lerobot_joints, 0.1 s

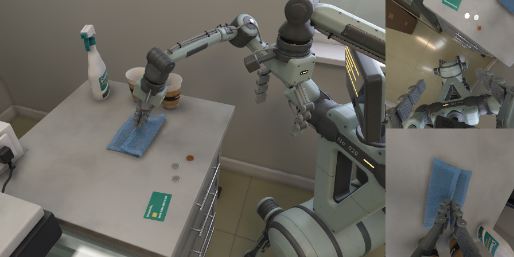R joints -36 137 42 81 107 -83 -24, 631 -395 62, 26 -25 -93, 68 -64 36, 2. L joints 160 2 -120 65 -19 106 -127, 405 -42 256, 0 0 -100, 0 -100 0, 116. Torso joints 205. Camera 807 368 690, -33 -68 -65, -90 43 0
{"right_j1.pos": -35.9, "right_j2.pos": 137.2, "right_j3.pos": 41.6, "right_j4.pos": 80.6, "right_j5.pos": 107.2, "right_j6.pos": -82.7, "right_j7.pos": -23.7, "right_grip.pos": 2, "left_j1.pos": 160.4, "left_j2.pos": 2.0, "left_j3.pos": -120.3, "left_j4.pos": 64.7, "left_j5.pos": -18.6, "left_j6.pos": 105.9, "left_j7.pos": -127.3, "left_grip.pos": 100, "t1.pos": 204.6}

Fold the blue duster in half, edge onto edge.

{"right_j1.pos": -37.0, "right_j2.pos": 137.1, "right_j3.pos": 40.4, "right_j4.pos": 79.8, "right_j5.pos": 103.6, "right_j6.pos": -79.3, "right_j7.pos": -24.3, "right_grip.pos": 0, "left_j1.pos": 160.4, "left_j2.pos": 2.0, "left_j3.pos": -120.3, "left_j4.pos": 64.8, "left_j5.pos": -18.6, "left_j6.pos": 105.9, "left_j7.pos": -127.2, "left_grip.pos": 100, "t1.pos": 204.6}
